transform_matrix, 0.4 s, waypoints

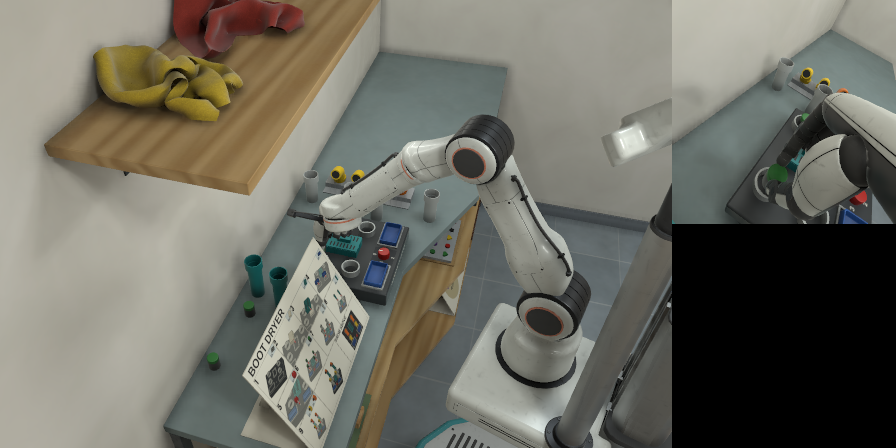R 689 -81 133, 21 10 -97, 43 -90 0, 11, tips 21 43 176, 22 87 178, 9 64 89, -14 61 80, -31 60 72. Base. Camera -11 868 1283, 42 -61 -67, -84 -55 -2
matrix: 0.880 0.426 0.211 0.689 0.414 -0.905 0.101 -0.081 0.234 -0.001 -0.972 0.133; gripper: 0.011; thumb: 0.021 0.043 0.176; index: 0.022 0.087 0.178; middle: 0.009 0.064 0.089; ring: -0.014 0.061 0.080; little: -0.031 0.060 0.072
base: 0.000 0.000 0.000

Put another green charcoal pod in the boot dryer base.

matrix: 0.880 0.426 0.209 0.692 0.410 -0.905 0.117 -0.088 0.239 -0.017 -0.971 0.116; gripper: 0.000; thumb: 0.023 0.061 0.172; index: 0.024 0.070 0.173; middle: 0.009 0.063 0.089; ring: -0.015 0.060 0.080
